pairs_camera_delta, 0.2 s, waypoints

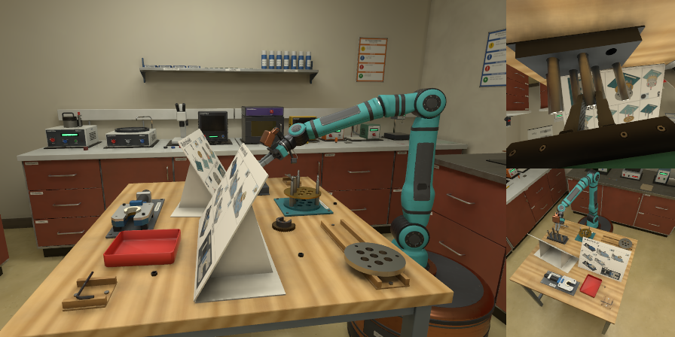R 35 -19 1383, -78 61 -11, 30 23 -93, 18. Base. Camera 1262, 0 -97 -23

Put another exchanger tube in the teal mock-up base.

position x=+0 y=-3 z=+0 grip=-9 | base forward=+0 left=+0 turn_left=+0.0
